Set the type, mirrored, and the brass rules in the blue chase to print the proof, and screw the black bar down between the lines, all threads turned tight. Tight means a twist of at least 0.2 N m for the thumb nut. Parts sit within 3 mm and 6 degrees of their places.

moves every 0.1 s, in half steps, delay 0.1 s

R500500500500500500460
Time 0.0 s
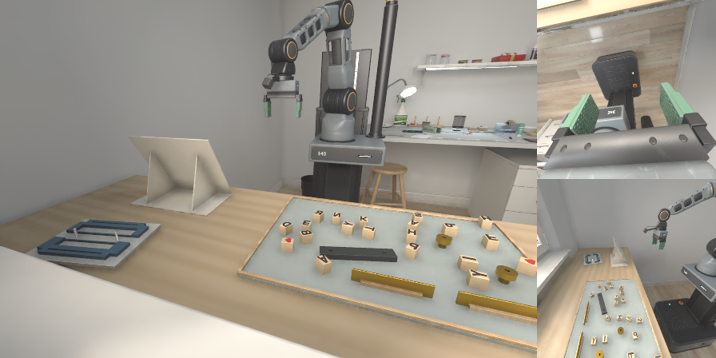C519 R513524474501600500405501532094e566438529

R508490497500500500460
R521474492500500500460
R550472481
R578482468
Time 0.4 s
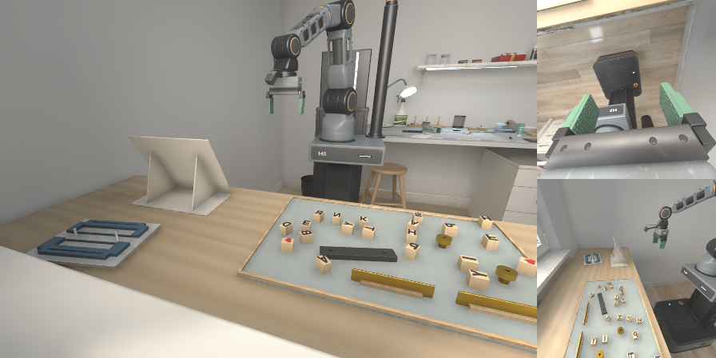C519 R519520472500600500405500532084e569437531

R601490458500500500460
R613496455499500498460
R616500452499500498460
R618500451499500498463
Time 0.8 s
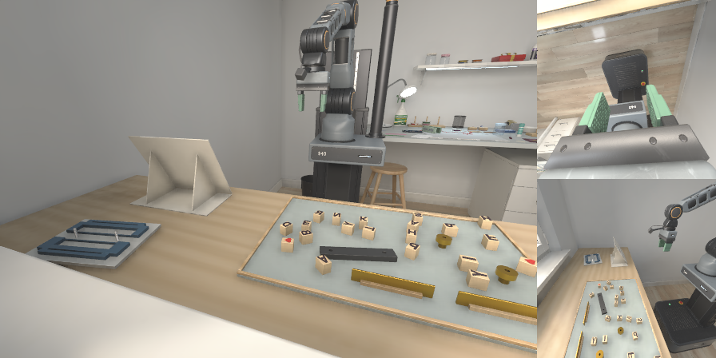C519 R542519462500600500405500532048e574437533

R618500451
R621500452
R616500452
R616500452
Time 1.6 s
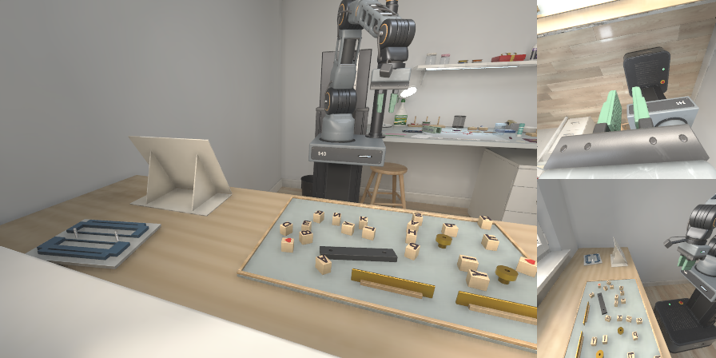C519 R589519443500600500405500533020e580439521

R547520480
R525524490
R511518495
hold
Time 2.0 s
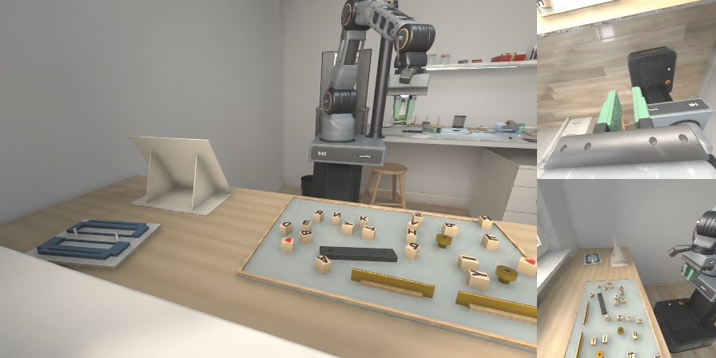C519 R596524440500600500405500532020e582440516

hold
hold
hold
B500500496
B500500490
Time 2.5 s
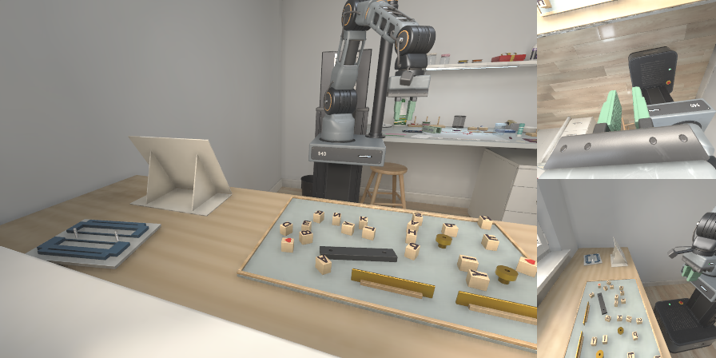C519 R596524440500600500405500533020e582440516

B500500483
B500500477
B500500471
R497500500 B500500465
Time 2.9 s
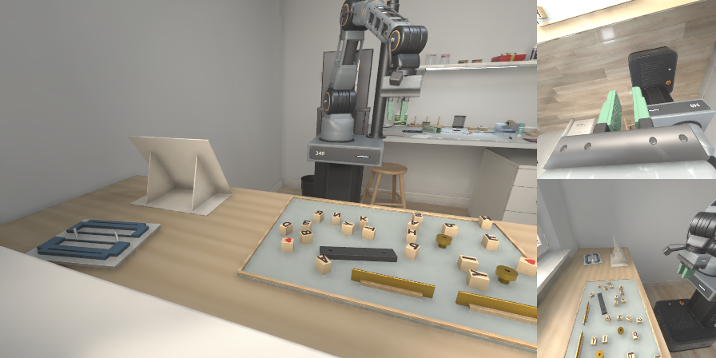C519 R588524439500600500408500539020e580440516

B500500460
B500500455
B500500450
B500500444
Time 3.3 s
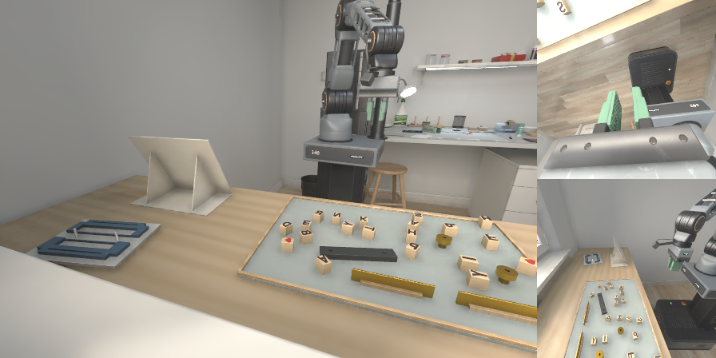C519 R572524439500600500414500551020e574440517

B500500439
B500500435
B500500432
B500500428
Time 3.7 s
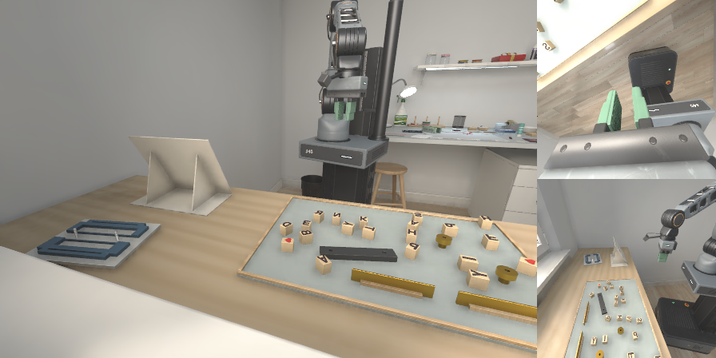C519 R550524444500600500426500567020e567440519

B500500425
R497500501 B500500423
B500500420
B500500417
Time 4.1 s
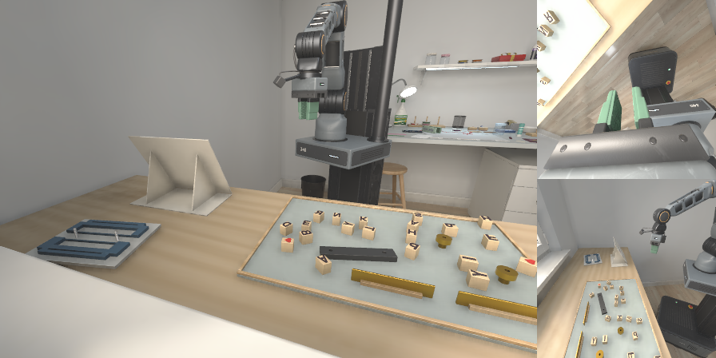C519 R524524455500600500444500583020e559440524

B500500417
B500500416
B500500415
B500500416
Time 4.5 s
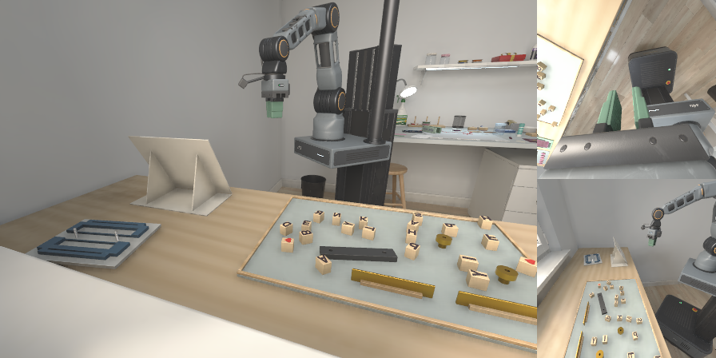C519 R503524470500600500463500593020e554440529

B500500417
B500500417
B500500419
B500500421
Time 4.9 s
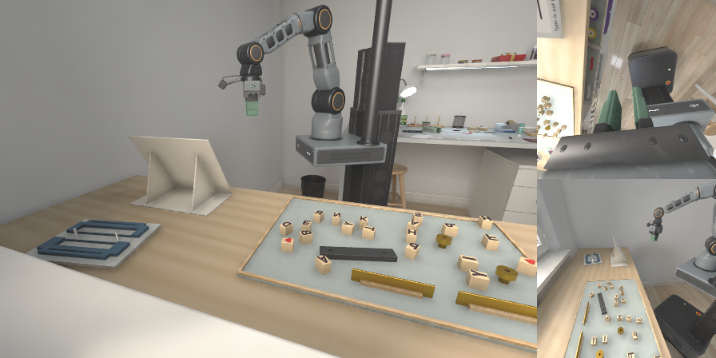C519 R483524496500600500491500600020e547440540

B500500424
B500500426
B500500431
B500500436
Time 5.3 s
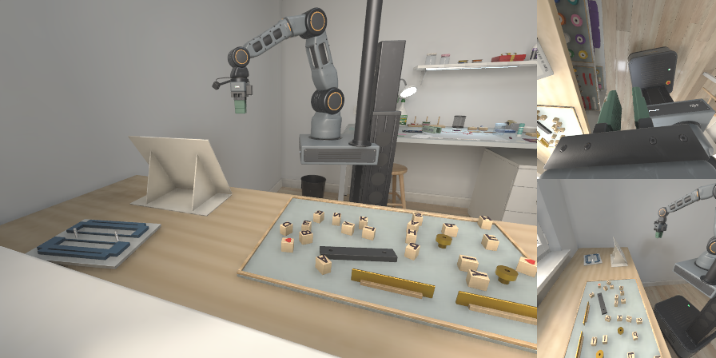C519 R472524520500600500514500599020e544440548

B500500439
B500500443
R501500497 B500500448
B500500453
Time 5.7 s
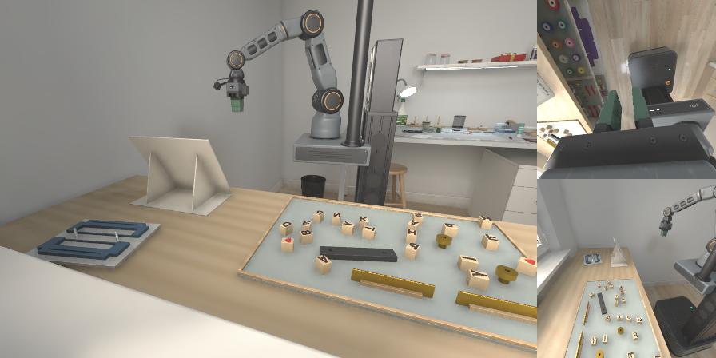C519 R468524538500600500529500596020e544440553

B500500460
B500500465
B500500470
B500500476
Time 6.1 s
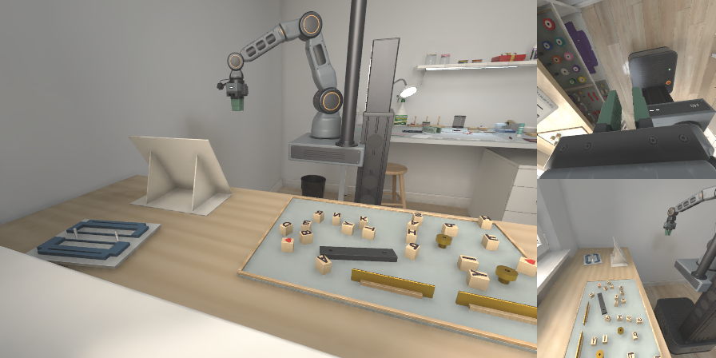C519 R466524553500600500542500591020e544440559

B500500482
R501500499 B500500489
hold
hold
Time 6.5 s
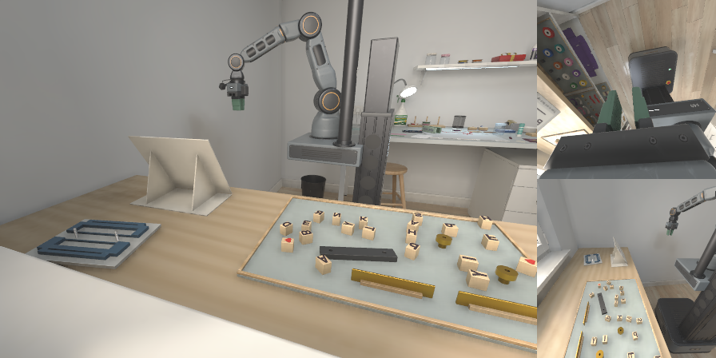C519 R467524557500600500545500589020e544440561

hold
hold
B502500504
B505500511
B508500518
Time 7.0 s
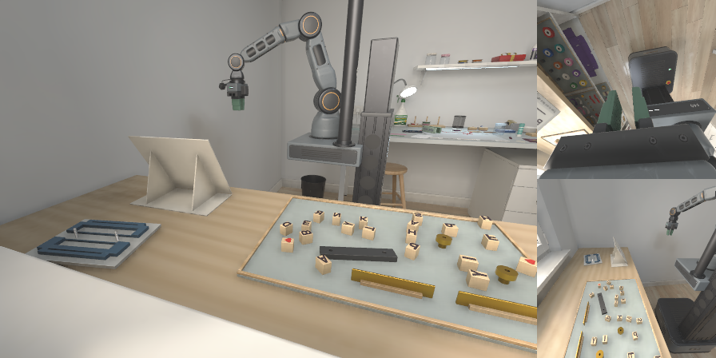C519 R466524556500600500544500590020e543440561

B510500524
B512500530
B515501536
R499500498 B518501542
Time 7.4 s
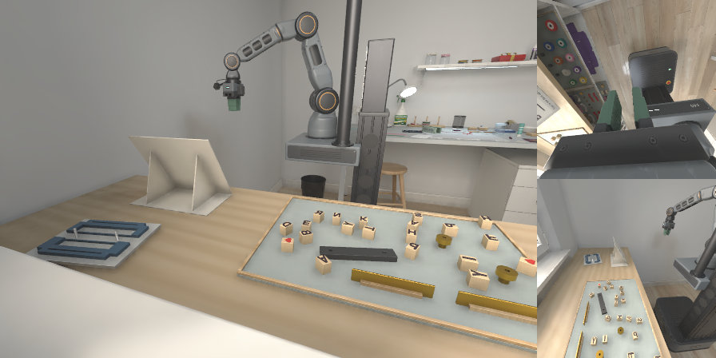C519 R461524548500600500535500594020e538440559

B520501545
B523501551
B524501555
R502500499 B526501560
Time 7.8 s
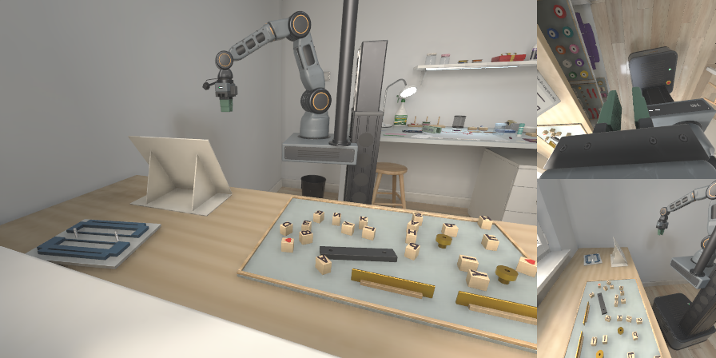C519 R455524535500600500523500597020e531440557

R502500499 B529502565
B530502570
B531502572
B533502574
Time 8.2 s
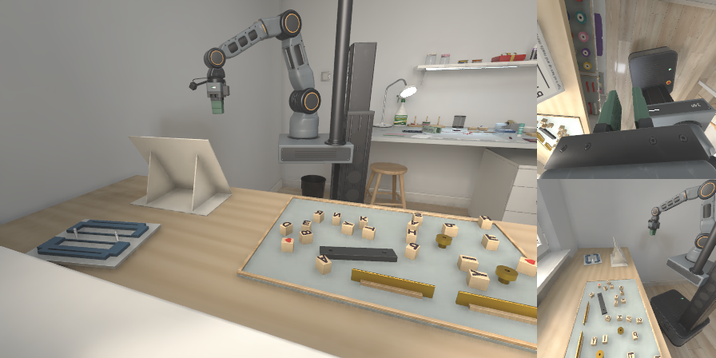C519 R450524511500600500500500600020e518440549

B535503578
B535503580
B535503579
B535503580
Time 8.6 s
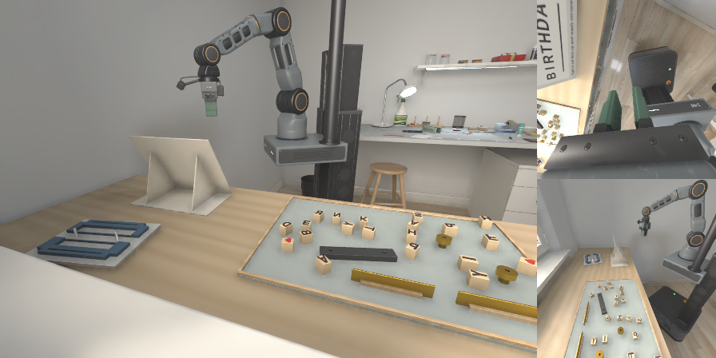C519 R450524485500600500475500597020e506440539

B536503583
B537503583
B536503582
B536503582
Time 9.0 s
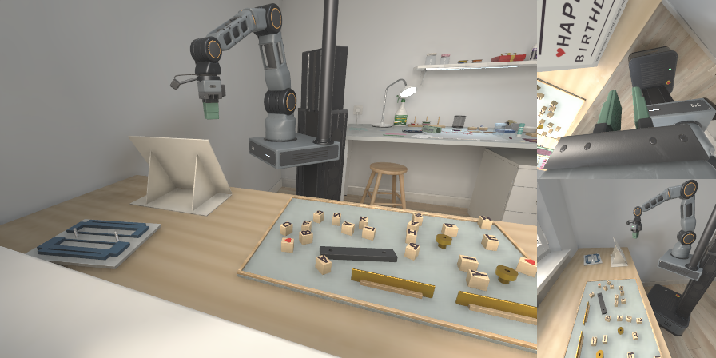C519 R457524459500600500451500587020e498440525

B535503580
B535503580
B534503577
B533503574
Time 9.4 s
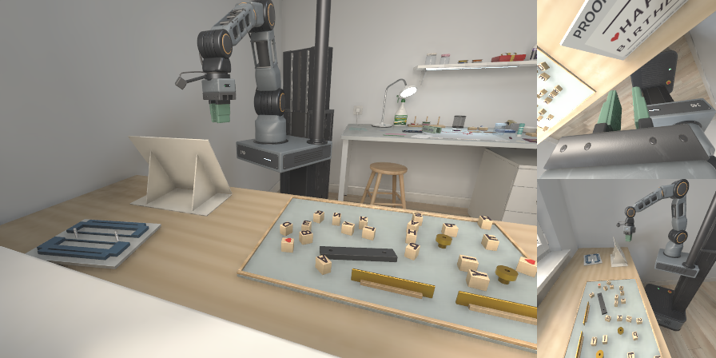C519 R470524436500600500431500573020e493440510

B531503570
B530503568
B528502563
B527502558
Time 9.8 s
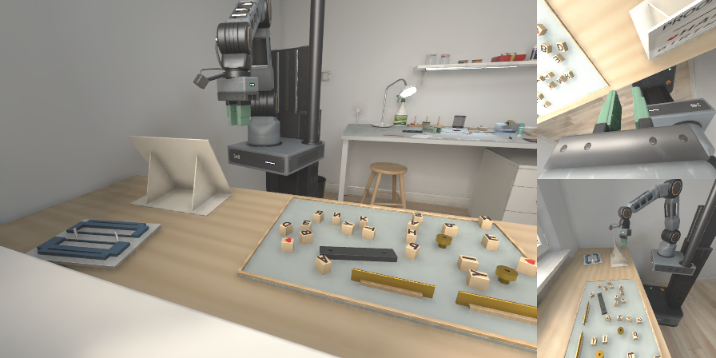C519 R486524420500600500417500556020e492440497

B525502555
B522502551
B520502546
B517502540
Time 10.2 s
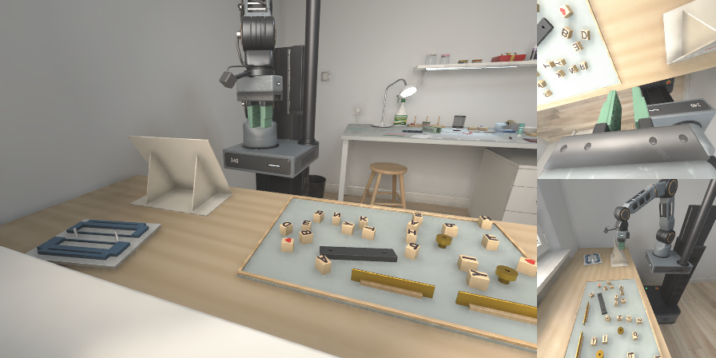C519 R500524409500600500409500542020e493440487

B515502534
B513501529
B510501522
B507501517
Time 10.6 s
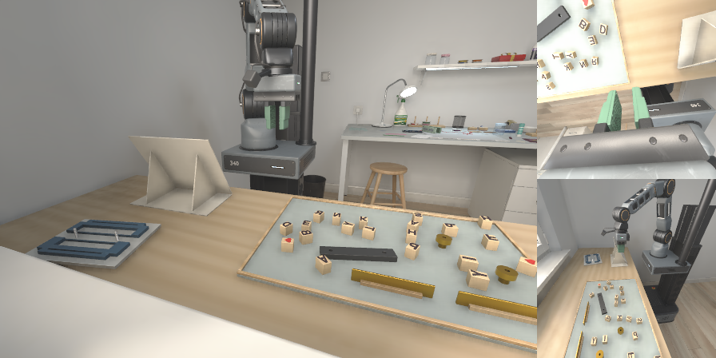C519 R508524404500600500406500534020e495440481

R497500500 B504501513
R497500500
hold
hold
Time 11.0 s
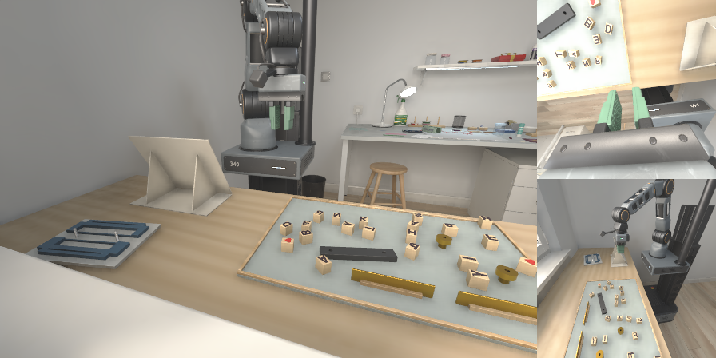C519 R509524404500600500405500532020e495440480

hold
hold
hold
hold
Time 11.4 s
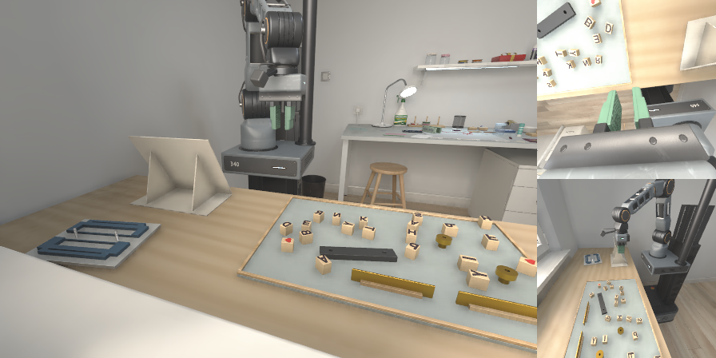C519 R509524404500600500405500532020e495440480

R495514486 B500500500
R489532471
R483548456
R479560446500502500500
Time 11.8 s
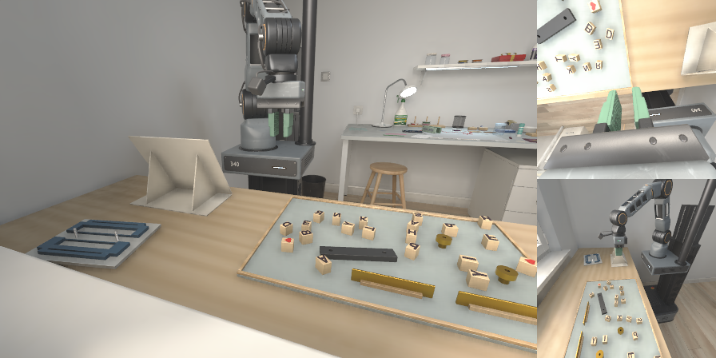C519 R507530398500600500405500532020e495443473

R473572435
R471580429500502500500
R471584432
R476584439498502501500
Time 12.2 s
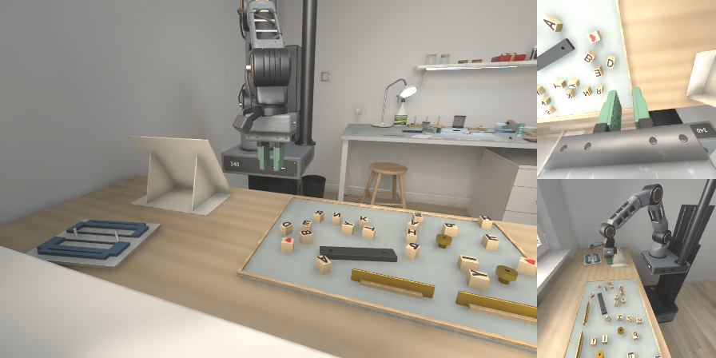C519 R501548383500600501406500533020e495454455

R481578452
R487574465497502500500
R492564479
R495552489
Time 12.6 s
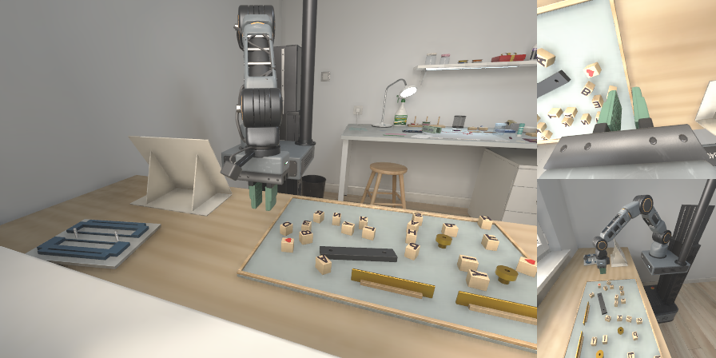C519 R498564375500600501406500535020e494465444

R496540495
R499528498
R501514502
hold
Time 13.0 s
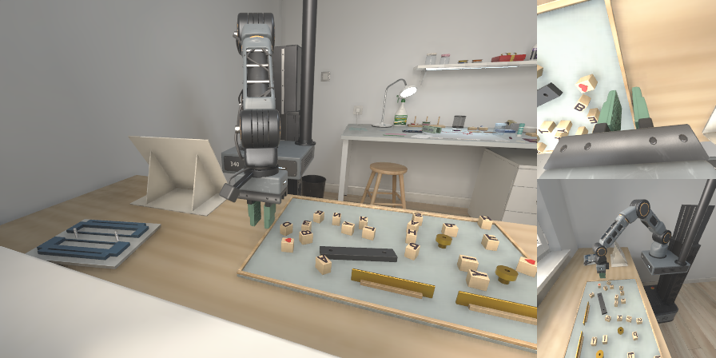C519 R498570375500600500406500535020e494468442

R500500500
hold
R500502500
R500516500501502502500
R499532498
R499534498
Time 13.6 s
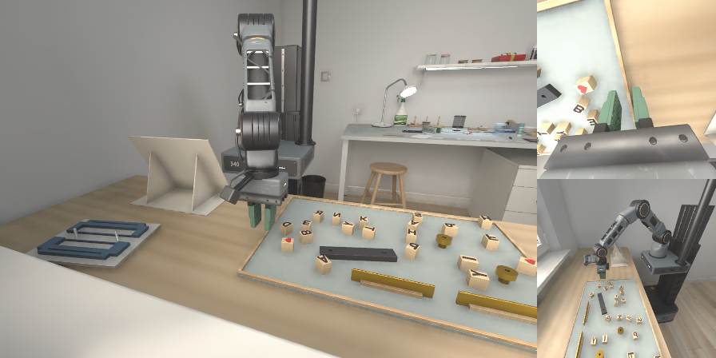C519 R498572375500600500406500535020e494469441

R500528500
R500518500
R499510498
hold
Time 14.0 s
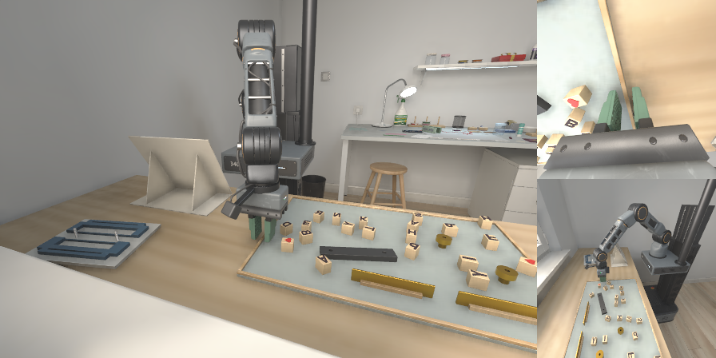C519 R498578375500600500406499535020e494473438

R500502500
R501500502500500500480
hold
R500500500
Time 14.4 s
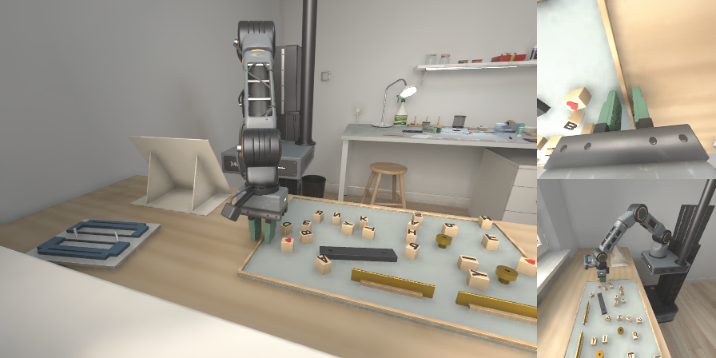C519 R498579375500600500406499535020e494473438

hold
hold
hold
hold
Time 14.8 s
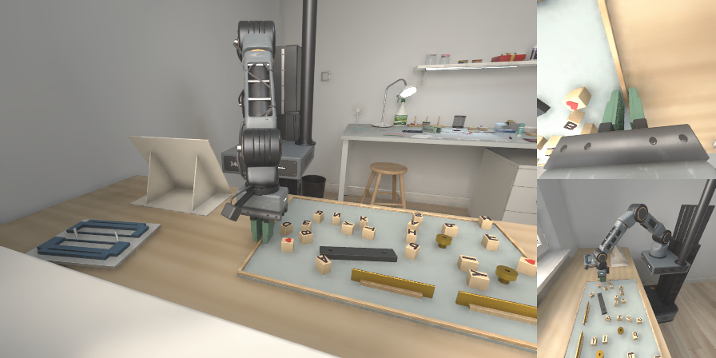C519 R497579375500600500406499535006e494473438

hold
R498500501
R492500503
R485500506
R468500511
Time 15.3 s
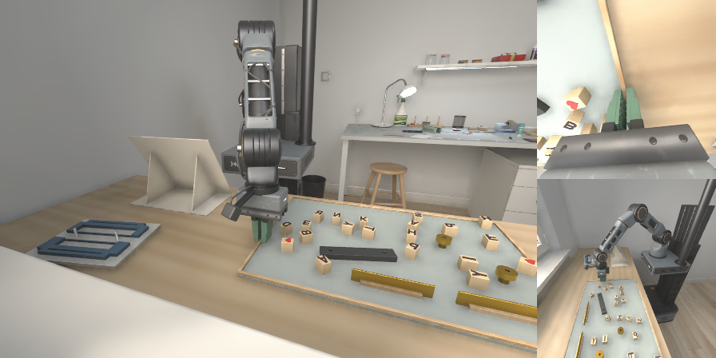C519 R497579375500600500406500535006e494473438

R456500514
R444500521
R436500524
R430500526
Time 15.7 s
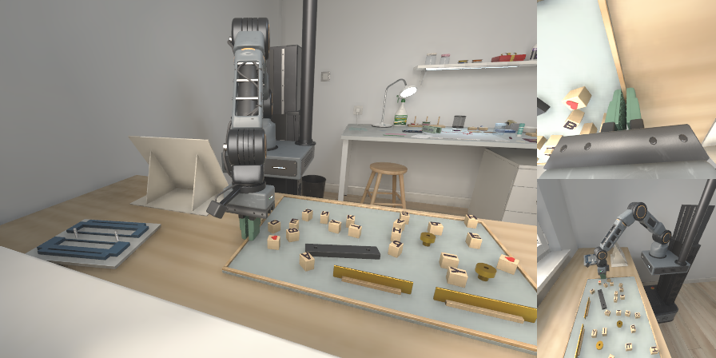C519 R487579379500600500407500536006e488470440

R427500525
R428500527
R434500525
R442500522
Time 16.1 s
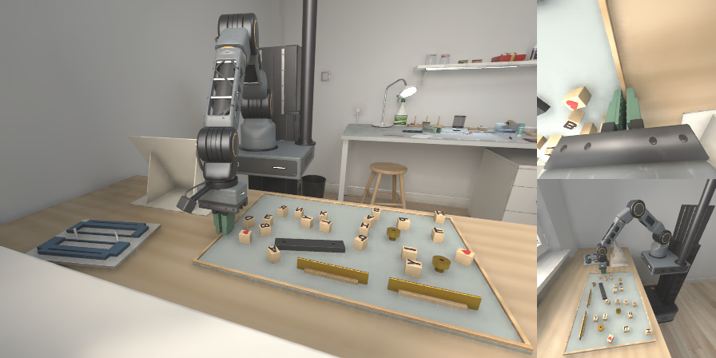C519 R472579384500600500407500536006e480468443

R451500518
R467500512
R479500508
R488500504
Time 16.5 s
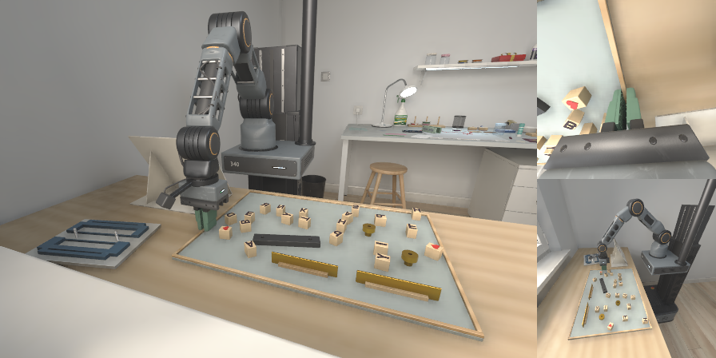C519 R463579387500600500407500536006e476467444

hold
hold
R500500500500498500510
hold
hold
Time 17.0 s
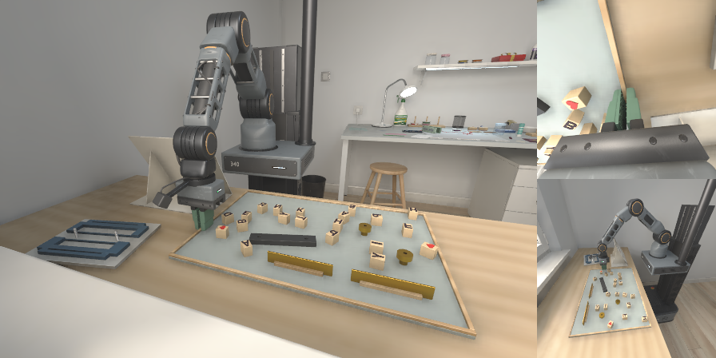C519 R463579388500600500407500536006e476467444

hold
R500496500
R500478500
R504458499500502500517
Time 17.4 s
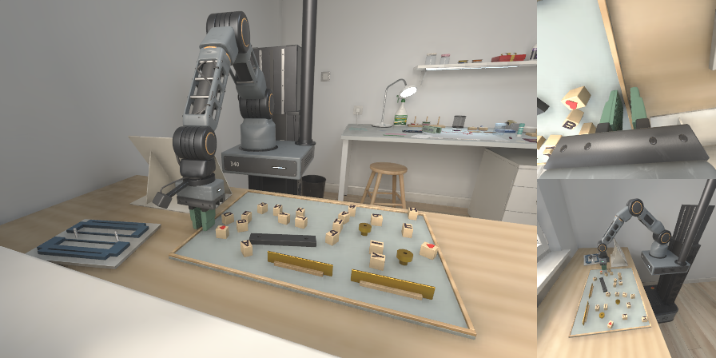C519 R462578388500600500406500535016e476466445

R522442499
R544438500500504500500
R576454502500508500500
R603480502502510499500
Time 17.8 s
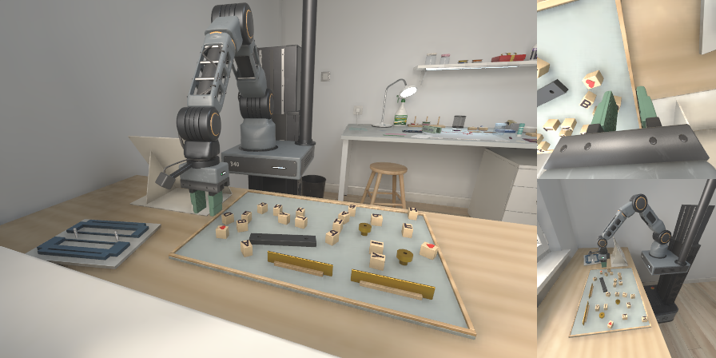C519 R469566388500600500407500538033e482458450

R616496500502512499500
R618500499500514500500
R612500501500512500500
R609502501500510500500
